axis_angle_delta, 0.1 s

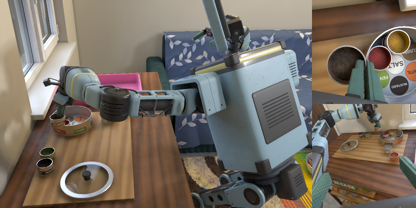R 365 -60 1196, 1 95 -30, 100 -3 -6, 110. L 505 643 960, 31 22 -93, 59 -81 1, 4. Base. Camera -639 995 1625, 70 -53 -48, -60 -80 1

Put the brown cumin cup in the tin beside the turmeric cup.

right position: 0.0 0.0 0.0
left position: 3.4 -2.5 0.7; rotation: 0.00 0.00 -1.00 8.7; gripper: 0.0
base: 0.0 0.0 0.0
